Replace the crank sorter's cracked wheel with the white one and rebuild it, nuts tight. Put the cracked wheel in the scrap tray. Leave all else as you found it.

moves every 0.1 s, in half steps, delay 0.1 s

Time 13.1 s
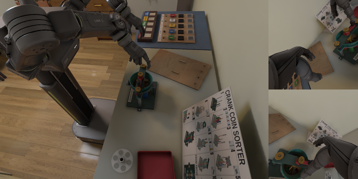C553 R494620376499600500586501449081t513489603i520589604m506590605r491534556l482532550e433545332 L491620432500600500406500535049t513492604i520430605m505430605r491466556l482467550e446563512

R496528498t500510501i500487501m500489500
R496548498499500497500t500511501i500487500m500488500
R495558497t500512500i500496500m500488500 L498498499
R496550498t500505500i500496500m500495500
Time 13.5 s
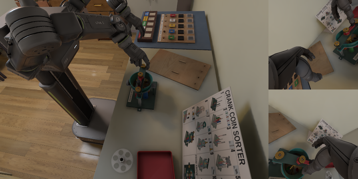C553 R494624376500600500586500449064t513500605i520575605m505578605r491534556l482532550e435547332 L491620432500600500406500535049t513492604i520430605m505430605r491466556l482467550e446563512

R496536498t500505500m500496500
R496518498t500510500i500493500m500496500r500500499l500501499
Rt500502500i500499500m500498500r500501500
hold
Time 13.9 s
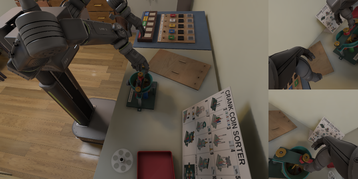C553 R494630376501600500586499449049t513510605i520570605m505572605r491534555l482533550e437549332 L491620432500600500406500535049t513492604i520430605m505430605r491466556l482467550e446563512

Rl500500501
hold
Rr500499500
R498500499t500503500i500497500m500497500
R498510499t500508500i500492500m500491500
